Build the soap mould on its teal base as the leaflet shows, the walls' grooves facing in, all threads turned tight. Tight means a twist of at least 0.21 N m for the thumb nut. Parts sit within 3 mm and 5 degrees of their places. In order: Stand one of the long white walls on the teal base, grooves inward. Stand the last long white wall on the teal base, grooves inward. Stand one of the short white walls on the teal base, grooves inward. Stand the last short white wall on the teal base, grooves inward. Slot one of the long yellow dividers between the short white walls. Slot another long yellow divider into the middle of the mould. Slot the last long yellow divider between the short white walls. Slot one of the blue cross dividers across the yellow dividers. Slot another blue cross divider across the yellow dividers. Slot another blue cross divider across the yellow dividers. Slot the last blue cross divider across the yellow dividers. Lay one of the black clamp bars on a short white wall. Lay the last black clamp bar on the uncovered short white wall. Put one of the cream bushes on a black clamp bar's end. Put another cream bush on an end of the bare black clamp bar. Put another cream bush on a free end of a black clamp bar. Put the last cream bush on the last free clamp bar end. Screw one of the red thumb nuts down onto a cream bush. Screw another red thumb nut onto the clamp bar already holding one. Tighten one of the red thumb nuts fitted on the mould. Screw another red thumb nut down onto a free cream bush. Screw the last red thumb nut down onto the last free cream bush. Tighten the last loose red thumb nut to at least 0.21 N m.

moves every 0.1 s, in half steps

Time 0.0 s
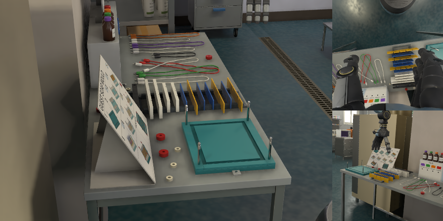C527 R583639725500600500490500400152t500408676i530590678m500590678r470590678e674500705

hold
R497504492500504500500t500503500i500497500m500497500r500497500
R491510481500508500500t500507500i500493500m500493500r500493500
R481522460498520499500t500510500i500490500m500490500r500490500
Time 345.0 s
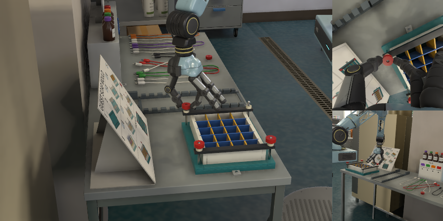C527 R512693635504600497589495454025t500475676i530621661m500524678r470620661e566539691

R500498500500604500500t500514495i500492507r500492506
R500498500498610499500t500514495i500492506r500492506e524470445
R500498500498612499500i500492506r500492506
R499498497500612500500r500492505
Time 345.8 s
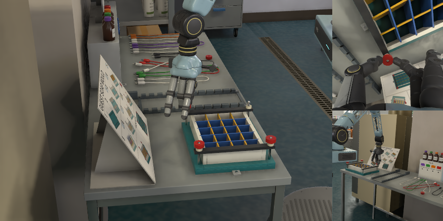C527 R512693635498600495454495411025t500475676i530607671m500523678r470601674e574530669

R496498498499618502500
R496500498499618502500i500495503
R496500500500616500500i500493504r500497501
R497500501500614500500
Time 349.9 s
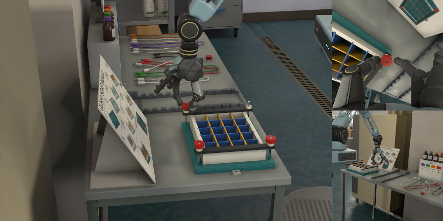C527 R511693635496600504437495577036t500469676i530621660m500528678r470622659e586533633

R500500500500390500500r500502498
R500500500500390500500
R500500500500388500500
R500498500500388500500
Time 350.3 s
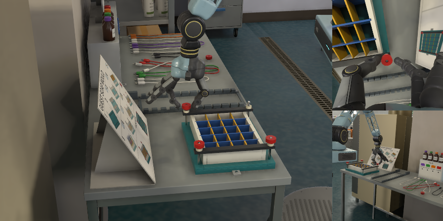C527 R511693635494600500400494501036t500469676i530624657m500528678r470624657e582530646

R499498502500388500500
R501500503500386500500e475498572
R499500502500384500500
R502500501500384500500
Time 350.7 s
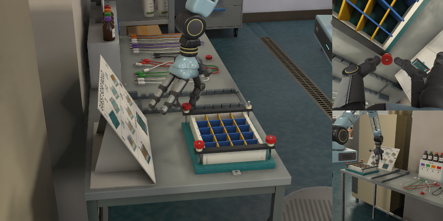C527 R511693635495600497423494436036t500469676i530624657m500528678r470625657e577529661

R500500500500384500500
R499500502500384500500
R499500502500384500500
R500500500501384498500
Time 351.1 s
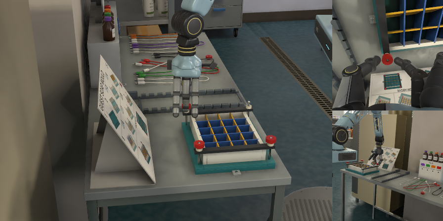C527 R512693635499600495504495400036t500469676i530624657m500528678r470625657e572532675

R502500501501386498500
R500500500500388500500
R499500502500388500500e482524549
R500500500500390500500
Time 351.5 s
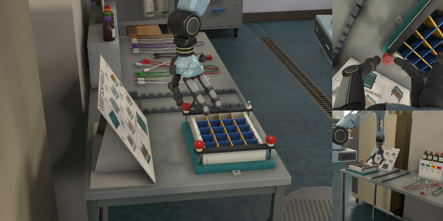C527 R512693635503600496568495426036t500469676i530624657m500528678r470625657e567536687

R500500500500408500500
R500500500500436500500
R500500500500466500500
hold
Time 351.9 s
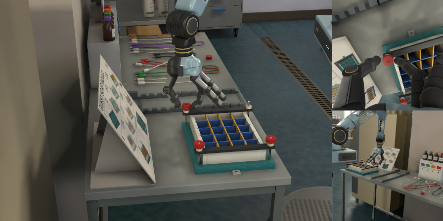C527 R512693635505600498597495477036t500469676i530624657m500528678r470625657e565540692

R500500500500498500500
hold
hold
R500500500500502500500t500503500m500497500
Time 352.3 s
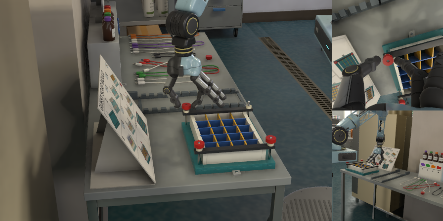C527 R512693635505600498597495478036t500469676i530624657m500528678r470625657e565540693

R500500500500504500500t500506500m500495500
Rm500495500
R502500501500508500500t500506500m500499500
R500500500500530500500t500506500
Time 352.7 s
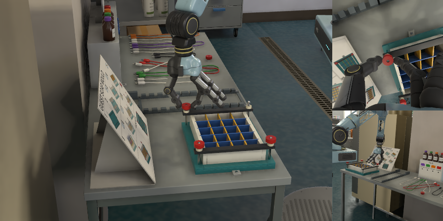C527 R512693635505600498597495476029t500473676i530624657m500526679r470625657e565540692

R500500500500558500500t500505498i500499501m500491497r500498502
R501500498500586500500t500509496i500495504m500482494r500493506
R503500499500602500500t500513494i500493506m500475491
R501500498498610499500t500514495i500493506r500492506
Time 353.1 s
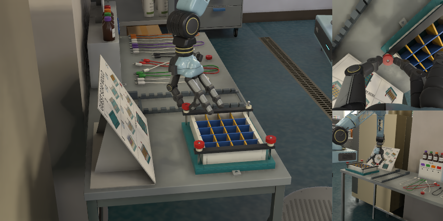C527 R512693635503600496571495429025t500475676i530620661m500524678r470620661e568536686

R500500500498612499500i500492506r500492506
R498500499500614500500i500492506m500478492r500492506
R498500499500614500500i500492506r500492505
R498498499500616500500i500492505r500492505
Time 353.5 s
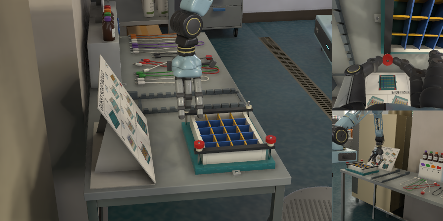C527 R512693635500600495499495400025t500475676i530612668m500523678r470610668e572532675

R498500499498616499500r500492505
R498500499500618500500i500497502r500492505
R498500499500618500500i500495503m500479492r500492504
R498500499500618500500
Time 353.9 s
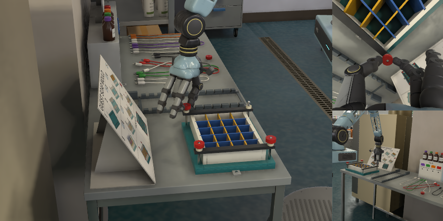C527 R512693635496600496426495433025t500475676i530606672m500523678r470601674e577529661

R497500501500616500500i500498501
R497500501500614500500i500499500r500496501e528504416
R497500501500612500500
R497500501500612500500i500498501r500498501
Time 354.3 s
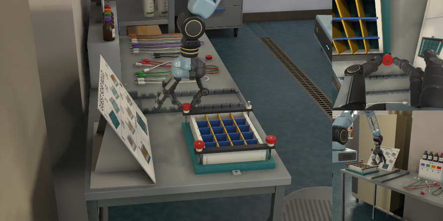C527 R512693635495600499400495506025t500475676i530602673m500523678r470595676e582530646

R497500501500612500500i500496502
R497500501502612501500
R497502501502612501500
R498502504500610500500
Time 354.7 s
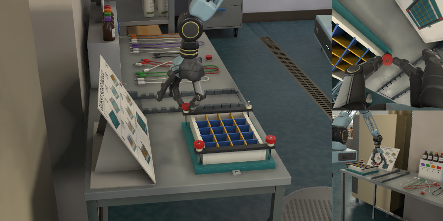C527 R512693635496600503434495575025t500474676i530598675m500523678r470595676e587533632

R498500504500608500500i500498501
R498502504501606498500
R499502502501606498500
R501502503500606500500
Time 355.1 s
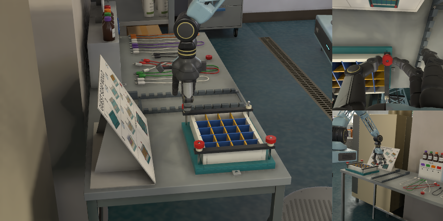C527 R512693635500600504503496600025t500474676i530597676m500523678r470595676e590539620

R500502504500606500500
R501502503501606498500
R501502503501606498500e512540450
R501502503501606498500
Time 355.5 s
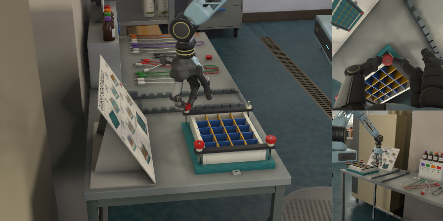C527 R512693635503600503570496572025t500474676i530597676m500523678r470595676e593545611

R501502503501592498500
R501502503501570498500
R501502503500540500500
R501502503500516500500
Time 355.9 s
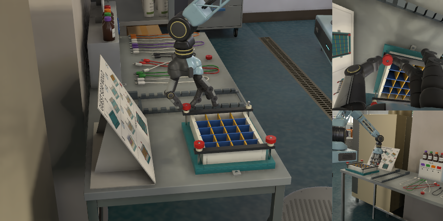C527 R512693635504600501596496528025t500474676i530597676m500523678r470595676e594550606

hold
hold
R501500503500498500500t500510497m500487496
R501500503500496500500t500502499m500497499
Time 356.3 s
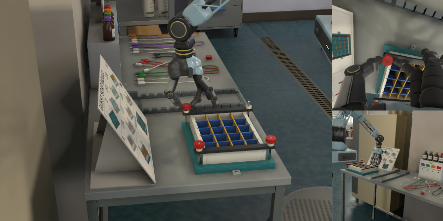C527 R512693635504600501596496527025t500474676i530597676m500523678r470595676e594550606

R501502503500496500500t500499500m500501500
R501502503500490500500
R502502501500468500500t500499500
R502500501500444500500t500499500m500501500
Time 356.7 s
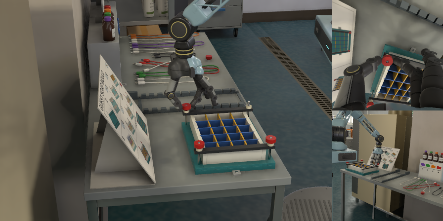C527 R512693635504600502591496541029t500472676i530597676m500524678r470595676e594549607

R502500501500418500500t500496500m500503500e494480522
R499498502502402501500m500504500
R501498498502394501500t500497500m500503500
R501498498500394500500i500504498r500504498
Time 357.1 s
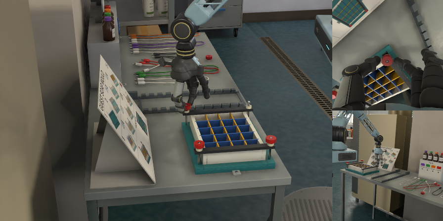C527 R512693635501600504545496589036t500468676i530597676m500528678r470595676e592544613

R500500500500394500500t500500499i500515491r500516492
R499500502500394500500t500501500i500520487r500517491
R500498500502394501500i500519487r500516490
R500498500500394500500i500514490r500513491
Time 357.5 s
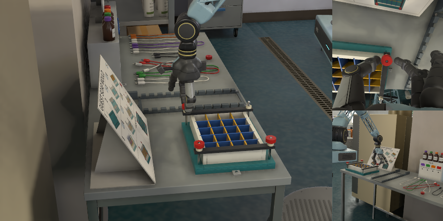C527 R512693635498600505473495596036t500469676i530617663m500528678r470613666e589537623

R500498500500392500500i500509493r500512490
R499500502500392500500i500505496r500509493
R500498500500390500500r500505495
R502498501500390500500i500502498
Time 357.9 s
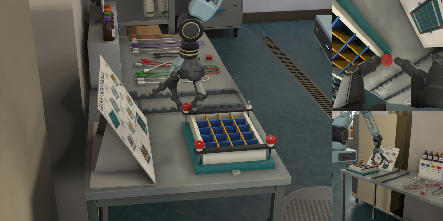C527 R511693635495600503414495550036t500469676i530623658m500528678r470623658e585532635

R500498500500388500500r500501499
R499500502500388500500
R500500500500390500500i500503497
R499500502500388500500
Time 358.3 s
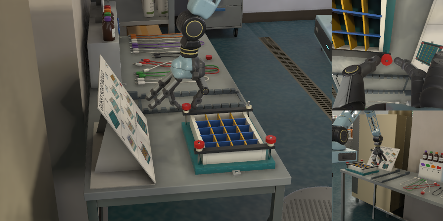C527 R512693635495600499403495475036t500469676i530622659m500528678r470625657e581529649

R500500500500386500500e475498572
R499498502500384500500
R500500500500384500500
R501500503500384500500
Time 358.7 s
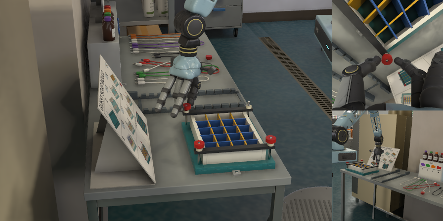C527 R512693635497600496452495412036t500469676i530622659m500528678r470625657e576530664

R500500500500384500500
R500498500500384500500
R500500500500384500500e475520563
R499502502501386498500
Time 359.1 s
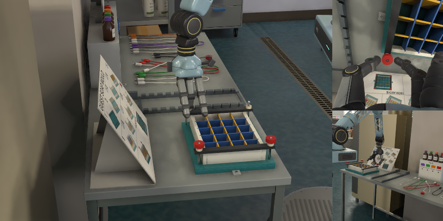C527 R512693635501600495531495405036t500469676i530622659m500528678r470624657e571532677

R500502500501388498500
R500500500500388500500
R502500501500390500500
R499500502500414500500
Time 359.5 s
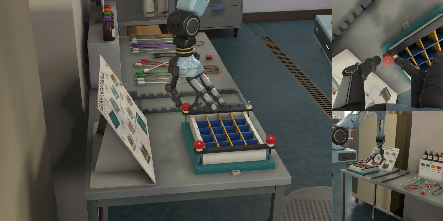C527 R512693635504600498589495454036t500469676i530622659m500528678r470624657e567538688

R500500500500446500500
R500500500500476500500
hold
R500500500
hold
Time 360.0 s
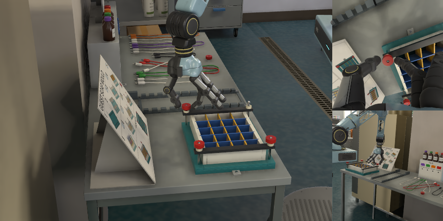C527 R512693635505600498595495469036t500469676i530622659m500528678r470624657e565540692

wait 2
Rt500501500i500502498m500499500
R500500500500502500500t500505500m500496500
R500500500500504500500t500506500m500495500
R500500500500508500500t500506500i500503497m500495500
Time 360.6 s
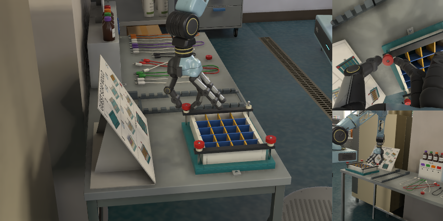C527 R512693635505600498594495467029t500473676i530621660m500526678r470624657e565540691

R500500500500530500500t500506500m500500499
R500500500500558500500t500503499i500503497m500494498r500499501
R500500500500586500500t500508497i500500499m500485495r500494505
R501500498498602499500t500513495i500496503m500477492r500493506
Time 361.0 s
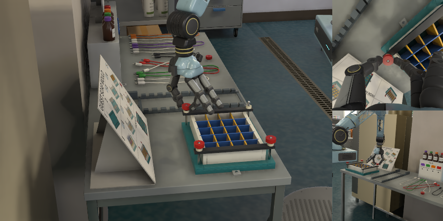C527 R512693635503600496571495430027t500475676i530619662m500525678r470622660e567537687

R501498498498610499500t500514495i500493505m500477492r500492506
R500498500500612500500t500515495i500494504m500477492r500492506
R500498500500614500500i500497502r500492506
R498498499500616500500i500499500r500492505
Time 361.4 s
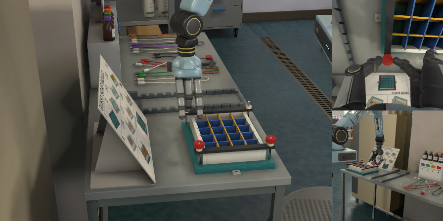C527 R512693635500600495500495400025t500475676i530606671m500524678r470612667e571532677

R498498499498616499500r500492505e528482427
R498500499500616500500r500492505
R498500499500616500500r500492505
R496500498500618500500i500505497r500492505
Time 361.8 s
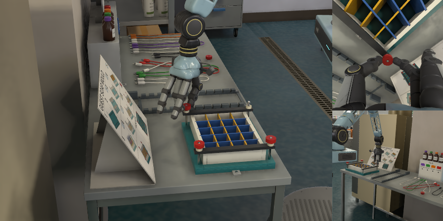C527 R512693635497600496435495424025t500475676i530602674m500523678r470604672e576530662

R496500498500618500500r500493504
R498500499500616500500
R497500501500614500500
R497500501500614500500
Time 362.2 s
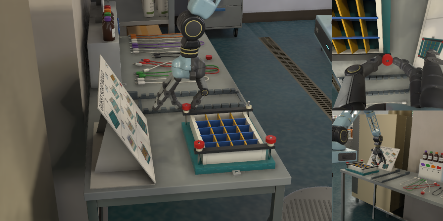C527 R512693635495600499400495505025t500474676i530607671m500523678r470597676e581530648

R497500501502612501500
R497500501502612501500
R497500501500612500500
R496500503500612500500
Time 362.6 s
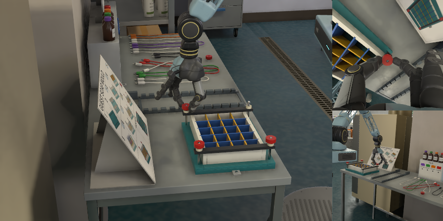C527 R512693635497600503433496574025t500474676i530607671m500523678r470597676e586533634

R498500504500610500500
R498500504502608501500
R498500504500606500500
R498502504500606500500
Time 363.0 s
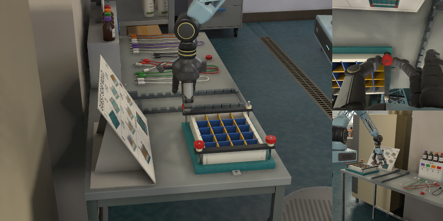C527 R512693635499600504502496600025t500474676i530607671m500523678r470597676e590538622

R498502504501606498500
R501502503501608498500
R501502503501606498500e513538449
R500502504500606500500
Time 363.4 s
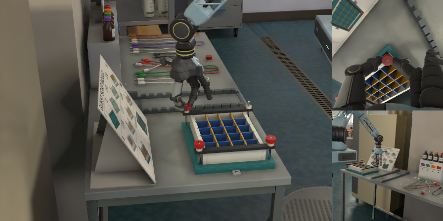C527 R512693635503600503569496572025t500474676i530607671m500523678r470597676e592545612

R501502503500602500500
R501502503500584500500
R501502503501554498500
R501500503501526498500
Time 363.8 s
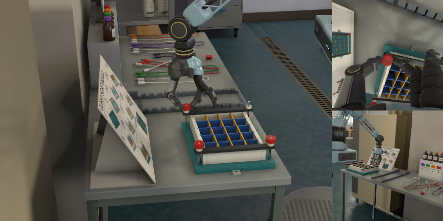C527 R512693635504600501596496528025t500474676i530607671m500523678r470597676e594550606

hold
hold
Rt500515494m500481493
R501502503500498500500t500507498m500491497
R501500503500496500500t500499500m500499500
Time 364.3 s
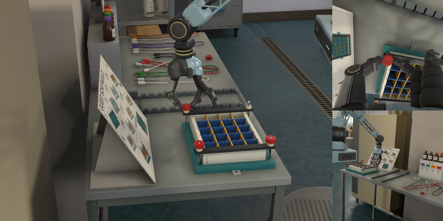C527 R512693635504600501596496527026t500474676i530607671m500524678r470597676e594550606

Rm500501500
R501502503500494500500t500499500
hold
R502498501500494500500t500499500m500501500
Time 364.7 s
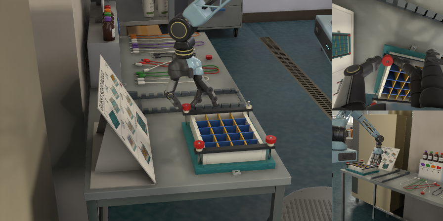C527 R512693635504600501595496530029t500472676i530607671m500525678r470597676e594550606

R502480501t500495500i500502499m500505500r500503498
R503460504t500492499i500508494m500507500r500515491
R504432520500492500500i500507495r500517490e523462513
R507418543500482500500t500497500i500509493m500503500r500518488
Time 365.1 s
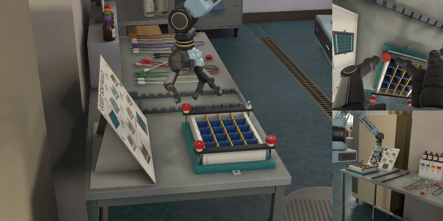C527 R512684637503600501594496535042t500465676i530614666m500531678r470611668e597545607

R515428582501470498500i500509492r500514489
R521454616501460498500t500501500i500509493r500510492
R522480636501454498500i500507494r500507494
R523492639500452500500
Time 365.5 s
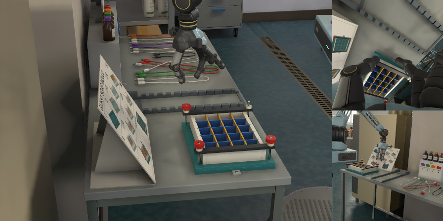C527 R516676660503600503580496560042t500466676i530623658m500531678r470623658e596533620

R524498637500448500500i500502498e472464584
R526500634500444500500
R524500633503440499500
R523498630502438501500
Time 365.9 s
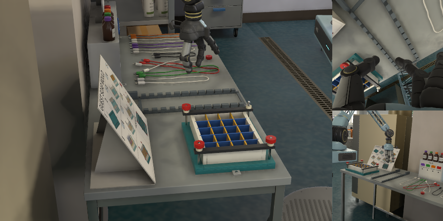C527 R521676687502600504551496586042t500466676i530624657m500531678r470624657e591526638

R522498627502436501500
R521500625502436501500
R522500618503438499500
R520500613500440500500
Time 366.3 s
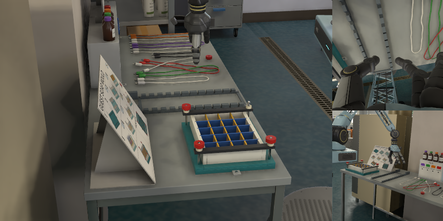C527 R526676711500600505509495600042t500466676i530624657m500531678r470624657e587520659

R520498609500442500500
R520500609502444501500
R520500604502444501500
R518500603500444500500e499494588
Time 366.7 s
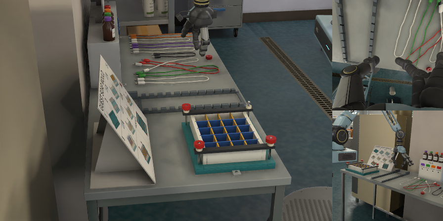C527 R530676732498600504469495595042t500466676i530624657m500531678r470624657e587517679

R518500603500444500500
R516500602500446500500
R519500602502446501500
R518498603502448501500
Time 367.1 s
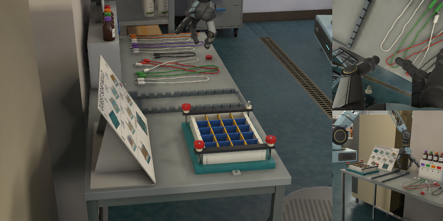C527 R534676753497600503435495576042t500466676i530624657m500531678r470624657e588517697

R520498604502446501500
R518498608500446500500
R521500611500446500500
R519500615499448502500
